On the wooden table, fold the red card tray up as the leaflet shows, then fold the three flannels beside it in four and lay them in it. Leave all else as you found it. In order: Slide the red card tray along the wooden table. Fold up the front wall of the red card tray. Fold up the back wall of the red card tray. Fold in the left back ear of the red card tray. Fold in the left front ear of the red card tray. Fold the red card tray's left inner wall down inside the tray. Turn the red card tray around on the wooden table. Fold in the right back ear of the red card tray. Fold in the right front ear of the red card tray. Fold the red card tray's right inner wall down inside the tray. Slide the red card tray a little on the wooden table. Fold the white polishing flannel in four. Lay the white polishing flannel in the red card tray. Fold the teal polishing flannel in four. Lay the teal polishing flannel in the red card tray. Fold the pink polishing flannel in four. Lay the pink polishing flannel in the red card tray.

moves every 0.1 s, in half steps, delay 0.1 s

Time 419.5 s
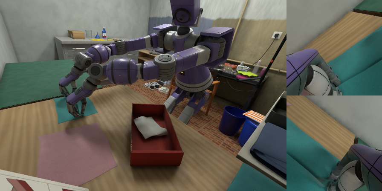C527 R402596419499600500423499436000t515534625i521549625m504550626r487547622e461536497 L430596381499600500583501556005t515468626i521449626m504449626r488453622e526537394

Lt502476492i499511496m501505497
Lt502476492i499512495
hold
L501508497
Lm500506497
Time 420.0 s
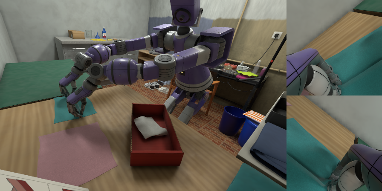C527 R402596419499600499423499436000t514535625i519549625m503550626r487547622e461536497 L430597381499600500583501556000t515464625i523450626m504449626r488453622e526537394

hold
hold
R499494503 L503494498
R501480504 L504480499
R501470502 L503472501
R504466502 L505466504500502500500e504478483
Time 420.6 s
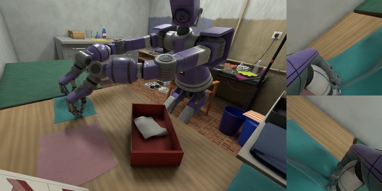C527 R402594419500600500423500436000t514535625i519549625m503550626r487547622e461535498 L431594381500600500583500556000t515463625i523450626m504449626r488453622e527537392

R512454507501500497500 L513454506502502499500
R519444511 L521442510502500496500
R523440514502500496500 L525440512504498495500
R523438514503500493500 L524438515505498497500
R525438512503500493500e494466520 L524438515505500497500
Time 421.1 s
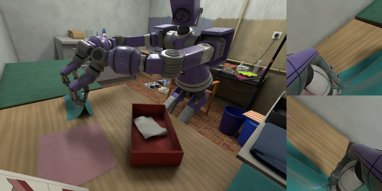C527 R407579422502600501423502436000t514535625i519549625m503550626r487547622e459529504 L436580384501600502583498556000t515463625i523450626m504448626r488453622e530530385

R527442516503498493500e494468520 L529442515504500495500
R541462523505498492500e497474533 L542462525507500493500
R555484533508500490500e499486539 L556484535510498489500e526492471
R560496537508498487500 L563496538508498487500e523494473
R563496538508498487500 L566496538508498487500
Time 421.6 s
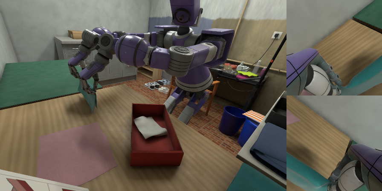C527 R419569429509599505424510436000t514535625i519549625m503550626r487547622e458522512 L448569391507599508582490556000t515463625i523450626m504448626r488453622e535526377

R563496538508500487500 L564496540510498489500
R563494538508500487500 L565496541511498488500
R563496538508498487500 L567496540511498488500
R562496536508498487500e505492530 L564498540508498487500
R563496538510498486500e505488526 L564498540508498487500
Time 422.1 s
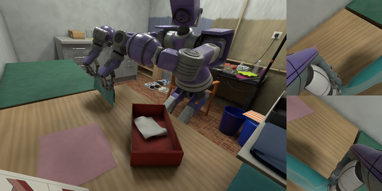C527 R436568440519597513427523436000t514536625i519550625m503550626r487547622e459521522 L466568402517597516579477557000t515463625i523450626m504448626r488453622e542527371

R562496536510498489500 L564496540511500488500
R563498538510498489500 L566498538511500488500e517502486
R562496536508498487500 L564498540508498487500
R562496536508500487500 L564496540508498487500
R563496538508500487500 L562496541511498488500
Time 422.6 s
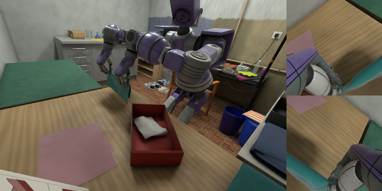C527 R454566450529594521430535437000t514536625i519550625m503550626r487547622e461520531 L484567414526593524576465555000t515463625i523450626m504448626r488453622e547528367

R563496538510498486500 L564498540511498488500e514484488
R560496537510498486500 L564498540508498487500e511480491
R554500532508500490500 L553500534508500490500e508494495
R548504530506500491500 L547504532508500490500e507504496
R545506528506500491500 L546506530508500490500e505498497
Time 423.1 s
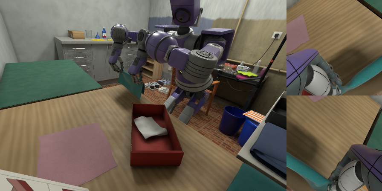C527 R471566460538588528435547440000t514536625i519550625m503550626r487547622e463519537 L501566424534588532571453553000t515463625i523450626m504448626r488453622e550526365

R542506528508500490500 L545506528508500490500e507486493
R545506528508500490500 L544504527507498493500e507488496
R544506527506500491500 L542504528507498493500
R545504528506500491500 L545506528506500491500
R545504528506500491500 L545506528506500491500
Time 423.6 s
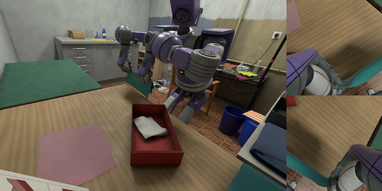C527 R483567468545583533439555443000t514536625i519550625m503550626r487547622e465519541 L514567432540583538567445550000t515463625i523450626m504448626r488453622e552525364

R545506528507502493500 L545506528509500492500
R540506524507502493500 L539504527507500493500
R524502515 L525502517504500495500
R506500506
hold
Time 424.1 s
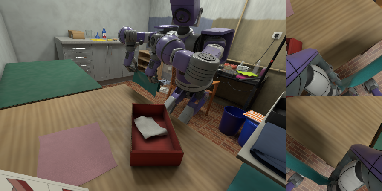C527 R493568475549579536442561447000t514536625i519550625m503550626r487547622e467520544 L523568438545579542563439547000t515463625i523450625m504448626r488453622e553528364

hold
hold
hold
hold
hold
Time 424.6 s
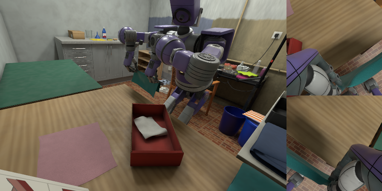C527 R493568475550579537442561447000t514536625i519550625m503550626r487547622e467520544 L523568438545579542563438547000t515463625i523450625m504448626r488453622e553528364

hold
hold
hold
hold
hold
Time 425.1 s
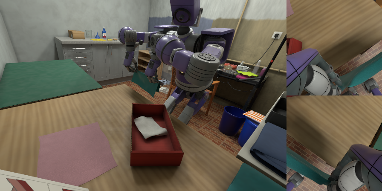C527 R493568475550579537442561447000t514536625i519550625m503550626r487547622e467520544 L523568438545579542563438547000t515463625i523450625m504448626r488453622e553528364

hold
hold
hold
hold
hold
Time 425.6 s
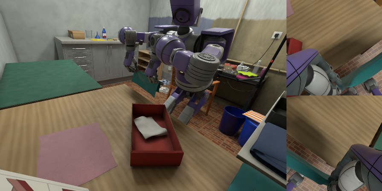C527 R493568475549579537442561447000t514536625i519550625m503550626r487547622e467520544 L523568438545579542563438547000t515463625i523450625m504448626r488453622e553528364

hold
hold
hold
hold
hold
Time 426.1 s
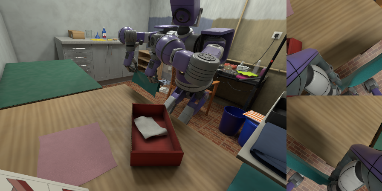C527 R493568475549579537442561447000t514536625i519550625m503550626r487547622e467520544 L523568438545579542563438547000t515463625i523450625m504448626r488453622e553528364

hold
R500504500 L500504500
R501520502 L501520502
R503536501e501506502 L501536502
R503544501 L500544500
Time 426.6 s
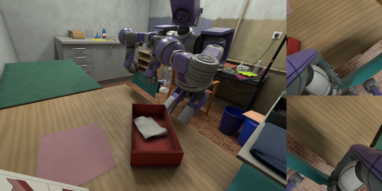C527 R493571475550579537442561447000t514536625i519550625m503550626r487547622e467521545 L523571439545579542563438547000t515463625i523450625m504448626r488453622e553529364

R500544500 L502546499
R501544502 L503544501
R500542500 L500540500
R487530492498500501500 L487530492
R477516484 L476518482498500501500e503498498
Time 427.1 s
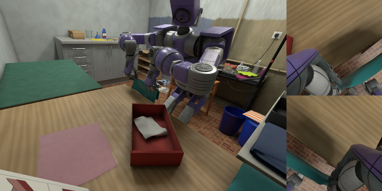C527 R493583475550579537442562447000t514536625i519550625m503550626r487547622e467524545 L523583438545579542563438547000t515463625i523450625m504448626r488453622e555537364

R472512480497500502500 L472514480498500504500
R472512480 L471512481
R471512481498500504500 L471510481497500502500
R471512481 L471510481
R469510477 L469508477499500503500
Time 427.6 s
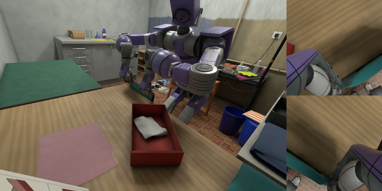C527 R485586469548580535441559446000t514536625i519550625m503550626r487547622e466526541 L515587433544580540564441548000t515463625i523450625m504448626r488453622e556537364

R466508474498500501500 L466508474
R466506474 L466508474498500501500
R465506475499498503500e490496478 L466508477
R465506475 L466506477
R466506474 L466506474498500501500
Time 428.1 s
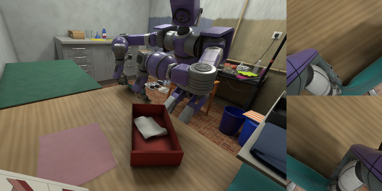C527 R475589462547581535441558445000t514536625i519550625m503550626r487547622e463527535 L506589426543581540565441548000t515463625i523450625m504448626r488453622e555537364

R466508474 L466506474
R466508477499500503500 L465506475e491492504
R466506477 L465508475498500501500e489490505
R466506474 L468508476
R465508472 L465508475
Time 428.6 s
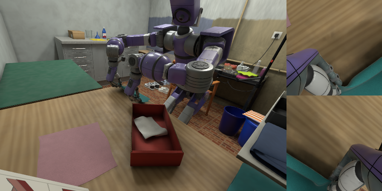C527 R466590455546582535440558445000t514536625i519550625m503550626r487547622e461528528 L496591419543582539565442549000t515463625i523450625m504448626r488453622e553535366

R465510472 L464508474
R464510474499498503500 L464510474498502501500
R464510474 L464510474
R464508474501500502500 L464508474499500498500
R465508472 L464508474
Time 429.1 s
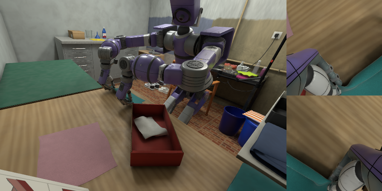C527 R455593447545582536440558444000t514536625i519550625m503550626r487547622e460530518 L485594411544581538565442549000t515463625i523450625m504448626r488453622e548536369

R465510472 L464510474498500501500
R468510476 L468510476
R479506485 L480506484
hold
hold
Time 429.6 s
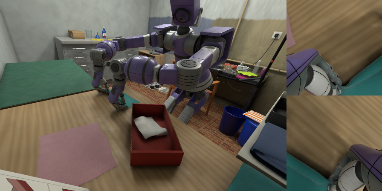C527 R448595442545582536440558445000t514536625i519550625m503550626r487547622e460531511 L479595406544582538565442549000t515463625i523450626m504448626r488453622e544536372

hold
L500500500
hold
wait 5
L505498504494506506500
L507496507488510515500
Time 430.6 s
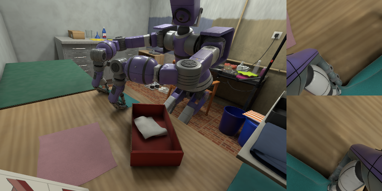C527 R448595442545582536440557445000t514536625i519550625m503550626r487547622e460531511 L479595406543582537566443549000t515463625i523450626m504448626r488453622e544536371

L510496508486510519500e518492484
L510496508486510519500e518490484
L509496506488510518500
L510498508488510518500
L510500508489510517500
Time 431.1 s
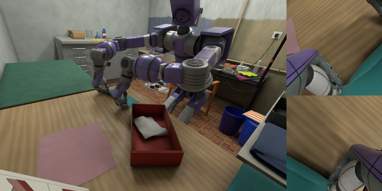C527 R448595442545582536440557444000t514536625i519550625m503550626r487547622e460531511 L481595408530593520580464548000t515463625i523450626m504448626r488453622e550534367

L509502506491512515500
L508504505491510515500
L508504505491510515500
L508504505491510515500
L508504505491510515500
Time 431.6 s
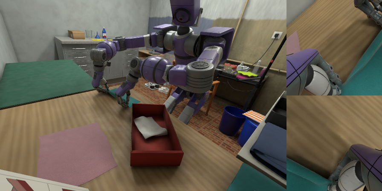C527 R448595442545582536440557444000t514536625i519550625m503550626r487547622e460531511 L483595409516598509589481541000t515463625i523450626m504448626r488453622e554536365

L508504505491510515500
L508506505493510514500
L504504502497506509500
hold
hold
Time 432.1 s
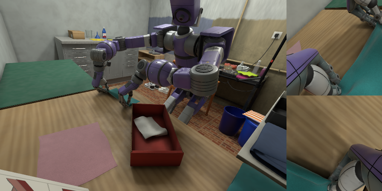C527 R449595442545582536440557444000t514536625i519550625m503550626r487547622e460531511 L484596409506600503593493536000t515463625i523450626m504449626r488453622e557537363

Lt501481493i497511496m501506497r500499500
Lt501490496i498502499m500499499r499492501
Lt500508499i498487501m500487500r499479502
Lt500520500i499479501m500475500r498469501
Lt500523500i499476500r500477500
Li499482499m500485500r501489498
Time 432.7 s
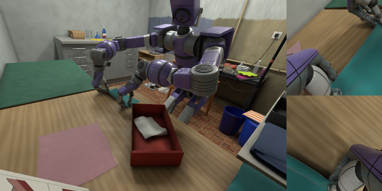C527 R448595442545582536440557445000t514536625i519550625m503550626r487547622e460531511 L484596409507600503593493536024t516473624i522436627m504432626r486429624e557537363

Lt500506500r501497498
hold
hold
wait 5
L501500502
L505500504
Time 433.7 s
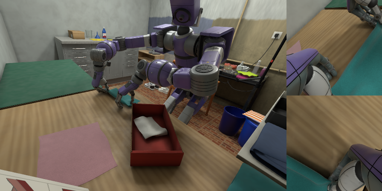C527 R448595442545582536440557445000t514536625i519550625m503550626r487547622e460531511 L484596409507600503593493536046t515484625i521422625m504422626r487423621e557537363

L507500507499502498500e497494499
L507500507e496490498
Re499492498 L505498504e499496498
L506498501502502499500
L507500500501502497500
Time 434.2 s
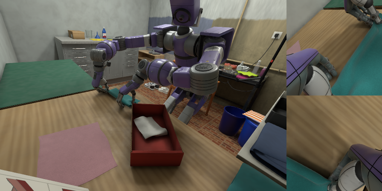C527 R448595442545582536440557444000t514536625i519550625m503550626r487547622e459531511 L485596411507600503593492535046t515484625i521422625m504422626r487423621e557536363

L507500503
L505500504502502499500
L506500501502502499500
L506498501
L506498501499502498500
